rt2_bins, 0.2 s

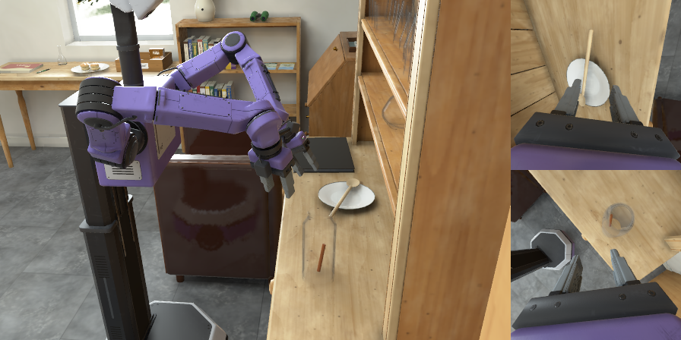R 508 -321 294, 17 27 -95, 86 -50 1, 50. L 573 73 155, 52 -4 -86, -81 30 -50, 51. Camera 588 -1362 863, -12 89 -44, 99 11 -3

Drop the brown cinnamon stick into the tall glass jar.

0 126 127 128 128 127 127 119 128 128 128 128 128 128 118
